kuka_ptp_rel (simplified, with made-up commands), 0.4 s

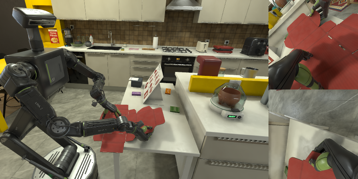R joints 46 20 -47 58 50 -35 128, 703 -116 801, 60 78 -17, 34 -44 -83, 0, tips 14 38 124, 21 51 126, 4 50 124, -13 48 122, -27 49 109. L joints 46 21 -79 108 15 -89 79, 421 16 759, -5 -1 -100, -100 -1 5, 96, tips 15 12 123, 21 -106 124, 3 -107 124, -13 -107 122, -28 -104 102. Torso joints 395. Base. Camera 630 -803 1394, -5 90 -43, 100 7 2

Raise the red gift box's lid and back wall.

R: PTP_REL {A1 -0.01, A2 1.76, A3 0.62, A4 0.43, A5 10.87, A6 0.50, A7 -9.94}
L: PTP_REL {A1 -0.21, A2 -0.01, A3 -0.01, A4 -0.17, A5 -0.22, A6 0.15, A7 0.22}
L: SET_middle({middle_x 0.4, middle_y 0.6, middle_z 1.1})
